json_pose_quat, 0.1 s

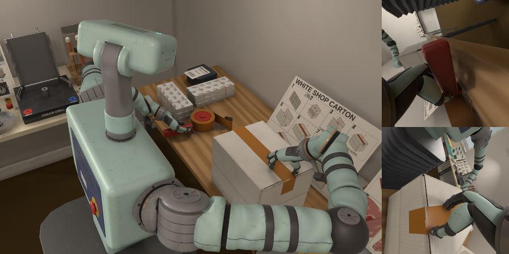R 473 -99 227, 19 17 -97, -58 81 3, 54, tips 13 6 104, 18 73 106, 3 72 105. L 428 421 33, 86 -11 -50, 11 99 -2, 16, tips 8 -25 103, 15 -53 105, 3 -54 105. Base. Camera -132 -599 997, 38 67 -64, 87 -49 0
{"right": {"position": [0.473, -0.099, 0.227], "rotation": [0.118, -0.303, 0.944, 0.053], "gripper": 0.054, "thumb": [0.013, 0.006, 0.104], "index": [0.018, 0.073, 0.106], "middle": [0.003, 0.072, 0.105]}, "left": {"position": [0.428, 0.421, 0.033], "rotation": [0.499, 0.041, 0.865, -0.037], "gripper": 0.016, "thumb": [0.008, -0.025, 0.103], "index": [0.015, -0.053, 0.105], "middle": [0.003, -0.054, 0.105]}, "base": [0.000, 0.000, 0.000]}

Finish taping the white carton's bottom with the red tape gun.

{"right": {"position": [0.473, -0.098, 0.223], "rotation": [0.118, -0.302, 0.944, 0.054], "gripper": 0.050, "thumb": [0.014, 0.009, 0.105], "index": [0.018, 0.073, 0.105]}, "left": {"rotation": [0.496, 0.041, 0.866, -0.037], "gripper": 0.001, "thumb": [0.014, -0.048, 0.094], "index": [0.017, -0.037, 0.099], "middle": [0.004, -0.045, 0.102]}}
